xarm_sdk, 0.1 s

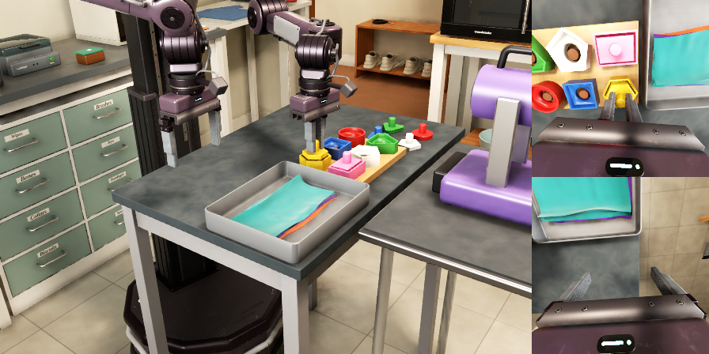R 417 -197 135, 0 0 -100, 26 -97 0, 110. L 458 81 74, 0 -1 -100, 9 -100 1, 17. Base. Camera 1307 -673 570, -72 52 -45, 60 80 -5
right.set_servo_cartesian([417.2, -197.1, 135.3, -179.9, 0.1, 14.8])
right.set_gripper_position(847)
left.set_servo_cartesian([457.9, 80.8, 73.8, 179.7, 0.0, 5.1])
left.set_gripper_position(131)
base.move(0.0, 0.0, 0.0)

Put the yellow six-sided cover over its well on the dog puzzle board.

right.set_servo_cartesian([417.3, -197.2, 135.2, -179.9, 0.1, 14.8])
left.set_servo_cartesian([458.2, 80.6, 71.1, 179.7, 0.0, 5.2])
left.set_gripper_position(110)
